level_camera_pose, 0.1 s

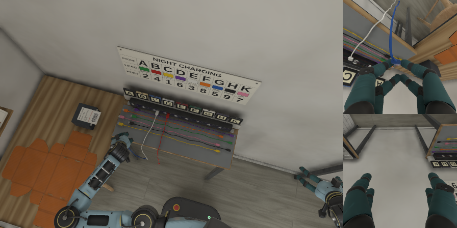R 552 998 93, 16 82 55, -96 0 28, 112, tips 19 -66 131, 19 66 131, -19 66 131, -19 -66 131. L -252 1260 316, -13 85 51, -92 9 -38, 10, tips 19 8 128, 19 -18 132, -19 -4 130, -19 7 130. Base. Camera 2227, 0 94 33, 100 0 0
R638749273516582555404500528112t500500500i500500500m500500500r500500500 L437815329487585551408509462010t500500500i500500500m500500500r500500500 B500500500

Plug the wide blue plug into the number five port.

L429818329479581554417515446000t500490495i498516494m500514493r500487493
